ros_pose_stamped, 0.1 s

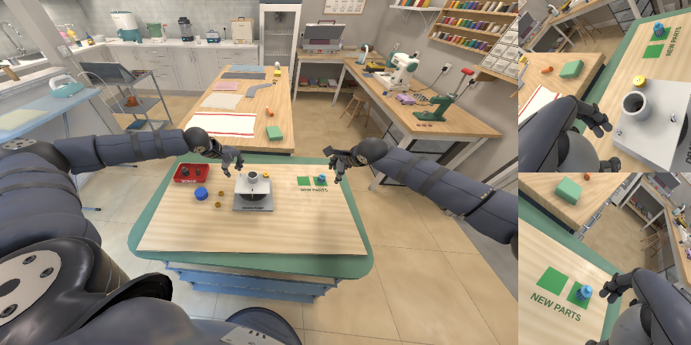R 666 -67 162, 0 0 -100, 97 26 0, 59, tips 14 9 124, 24 84 126, 6 83 125, -10 40 66, -21 39 59. L 529 303 164, -1 0 -100, -96 27 1, 34, tips 15 -22 124, 24 -72 125, 6 -72 125, -10 -40 66, -21 -39 60. Base. Head 22 46. Camera 125 30 645, 65 26 -72, 38 -93 0
right_pose: {position: {x: 0.6663, y: -0.0673, z: 0.1622}, orientation: {x: -0.608, y: -0.794, z: 0.000, w: 0.001}}
right_gripper: {position: 0.0592}
right_thumb: {thumb_x: 0.0145, thumb_y: 0.0095, thumb_z: 0.1245}
right_index: {index_x: 0.0237, index_y: 0.0840, index_z: 0.1257}
right_middle: {middle_x: 0.0063, middle_y: 0.0833, middle_z: 0.1254}
right_ring: {ring_x: -0.0098, ring_y: 0.0404, ring_z: 0.0659}
right_little: {little_x: -0.0211, little_y: 0.0393, little_z: 0.0592}
left_pose: {position: {x: 0.5288, y: 0.3029, z: 0.1644}, orientation: {x: 0.603, y: -0.798, z: -0.001, w: 0.003}}
left_gripper: {position: 0.0344}
left_thumb: {thumb_x: 0.0148, thumb_y: -0.0221, thumb_z: 0.1243}
left_index: {index_x: 0.0236, index_y: -0.0715, index_z: 0.1251}
left_middle: {middle_x: 0.0059, middle_y: -0.0715, middle_z: 0.1253}
left_ring: {ring_x: -0.0095, ring_y: -0.0403, ring_z: 0.0659}
left_little: {little_x: -0.0212, little_y: -0.0388, little_z: 0.0599}
base: {forward: 0.0000, left: 0.0000, turn_left: 0.000}
head: {pan: 0.385, tilt: 0.799}

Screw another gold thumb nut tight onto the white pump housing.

right_pose: {position: {x: 0.6665, y: -0.0671, z: 0.1628}, orientation: {x: -0.608, y: -0.794, z: -0.001, w: 0.001}}
right_gripper: {position: 0.0589}
right_thumb: {thumb_x: 0.0145, thumb_y: 0.0094, thumb_z: 0.1245}
right_index: {index_x: 0.0237, index_y: 0.0842, index_z: 0.1257}
right_middle: {middle_x: 0.0063, middle_y: 0.0839, middle_z: 0.1255}
right_ring: {ring_x: -0.0098, ring_y: 0.0404, ring_z: 0.0660}
right_little: {little_x: -0.0208, little_y: 0.0394, little_z: 0.0593}
left_pose: {position: {x: 0.5196, y: 0.3245, z: 0.1513}, orientation: {x: 0.749, y: -0.663, z: 0.000, w: 0.003}}
left_gripper: {position: 0.0339}
left_thumb: {thumb_x: 0.0155, thumb_y: -0.0221, thumb_z: 0.1243}
left_index: {index_x: 0.0236, index_y: -0.0716, index_z: 0.1251}
left_middle: {middle_x: 0.0058, middle_y: -0.0716, middle_z: 0.1252}
left_ring: {ring_x: -0.0095, ring_y: -0.0403, ring_z: 0.0660}
left_little: {little_x: -0.0211, little_y: -0.0389, little_z: 0.0600}
